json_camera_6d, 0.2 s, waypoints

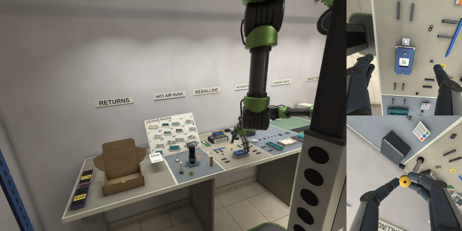R 653 36 1252, -20 47 86, -48 72 -50, 16, tips 0 -17 145, 12 16 146, -12 15 146. L 465 210 1105, 7 96 28, -32 -25 91, 126, tips 0 73 146, 12 -72 147, -12 -72 147. Base. Camera 1411, -7 -96 -28
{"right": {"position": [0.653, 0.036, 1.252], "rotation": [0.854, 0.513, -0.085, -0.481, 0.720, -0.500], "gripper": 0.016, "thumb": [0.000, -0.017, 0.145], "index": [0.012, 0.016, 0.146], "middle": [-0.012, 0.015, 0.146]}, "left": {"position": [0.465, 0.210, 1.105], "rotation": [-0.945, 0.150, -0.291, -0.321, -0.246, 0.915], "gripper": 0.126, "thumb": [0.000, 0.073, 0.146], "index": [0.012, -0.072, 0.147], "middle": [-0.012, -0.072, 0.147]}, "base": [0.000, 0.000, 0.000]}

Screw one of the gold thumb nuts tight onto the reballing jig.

{"right": {"position": [0.653, 0.036, 1.252], "rotation": [0.854, 0.513, -0.084, -0.482, 0.719, -0.501], "gripper": 0.001, "thumb": [0.000, -0.008, 0.141], "index": [0.012, 0.009, 0.144], "middle": [-0.012, 0.007, 0.144]}, "left": {"position": [0.457, 0.204, 1.105], "rotation": [-0.908, 0.195, -0.371, -0.412, -0.256, 0.875], "gripper": 0.107, "thumb": [0.000, 0.061, 0.146], "index": [0.012, -0.062, 0.147], "middle": [-0.012, -0.062, 0.147]}, "base": [0.000, 0.000, 0.000]}
